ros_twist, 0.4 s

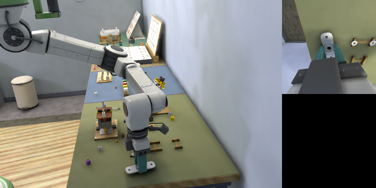R 731 -267 24, 0 0 -100, -18 98 0, 34. Base. Camera 688 -992 608, 8 91 -40, 99 -11 -6

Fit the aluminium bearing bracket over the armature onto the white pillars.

twist: {linear: {x: -0.039, y: 0.091, z: 0.128}, angular: {x: -0.01, y: -0.01, z: 0.45}}
gripper: {position: 0.000}
cmd_vel: {linear: {x: 0.000, y: 0.000}, angular: {z: 0.000}}
